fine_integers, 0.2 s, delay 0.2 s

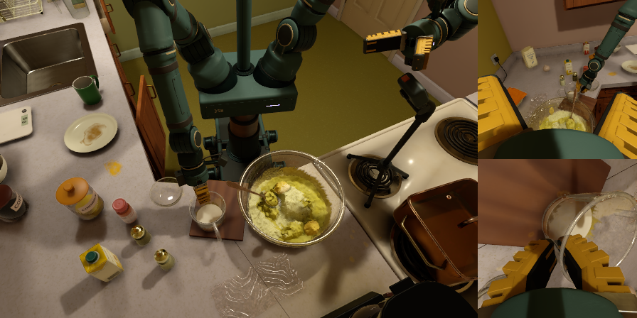R 554 -198 86, 42 11 -90, 86 27 43, 3. L 489 230 488, 35 -93 -12, -90 -30 -30, 87. Camera 941 -129 836, -56 6 -83, 12 99 -1
55430,-19846,8554,16744,22625,4978,310,48925,22965,48785,14509,-13730,15956,8695

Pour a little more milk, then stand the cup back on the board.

55437,-19828,8526,16728,22612,5002,33,48930,22964,48787,14508,-13730,15955,8702
